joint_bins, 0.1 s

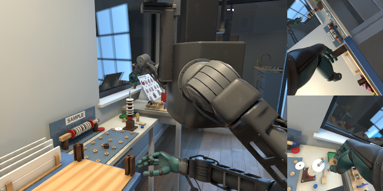R joints -37 37 83 122 45 -99 22, 181 -705 315, 0 -1 -100, 50 -87 1, 14, tips 16 28 124, 15 69 125, 7 45 62, -11 43 56. L joints -44 35 -57 125 -126 -45 21, 188 42 129, 97 23 -2, -23 97 -1, 45, tips 15 -17 124, 24 -77 126, 7 -77 125, -10 -40 66. Torso joints 371. Base. Camera 262 689 557, -11 -97 -22, -99 11 0

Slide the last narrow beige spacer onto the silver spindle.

128 128 128 128 128 128 128 1 128 128 128 128 128 128 128 128 128 128 128 128 128 128 128 128 128 128 128 120 128 128 128 128 128 128 128 128 128 128 128 128 128 128 128 128
